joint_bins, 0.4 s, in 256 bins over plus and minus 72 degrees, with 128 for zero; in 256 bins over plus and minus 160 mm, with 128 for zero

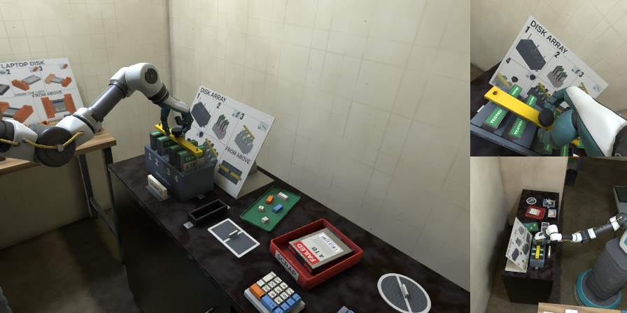R joints 50 15 65 -6 -81 25, 643 -413 196, -1 0 -100, 83 -56 -1, 41, tips 15 19 124, 24 75 125, 6 75 125, -10 40 66, -21 39 60. Torso joints 380. Base. Camera -210 -887 638, 84 26 -48, 32 -95 6

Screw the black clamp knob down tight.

136 143 117 188 126 48 111 128 128 128 128 128 128 128 128 128 128 128 128 128 128 128 128 128 128 128
